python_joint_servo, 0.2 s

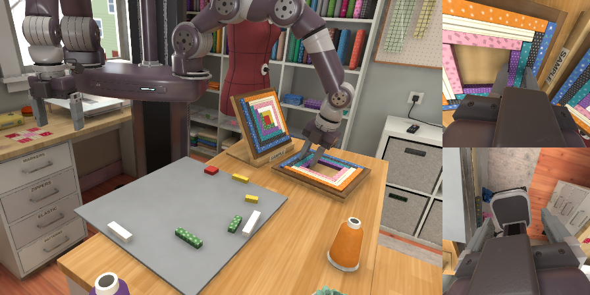R joints -18 2 45 107 0 27 18, 332 -104 861, 0 0 -100, 0 -100 0, 94. L joints 76 50 30 67 -8 47 -104, 129 585 743, -14 -20 -97, -54 -80 25, 31. Torso joints 639. Base. Camera 967 407 1130, -90 -11 -41, -15 99 5
right.servo_j([-0.310, 0.043, 0.778, 1.861, 0.001, 0.469, 0.309])
right.gripper.move(0.094)
left.servo_j([1.327, 0.877, 0.515, 1.175, -0.132, 0.822, -1.818])
left.gripper.move(0.031)
torso.move(0.639)
base.move(0.000, 0.000, 0.000)

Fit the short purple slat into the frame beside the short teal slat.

left.servo_j([1.320, 0.888, 0.496, 1.154, -0.127, 0.851, -1.817])
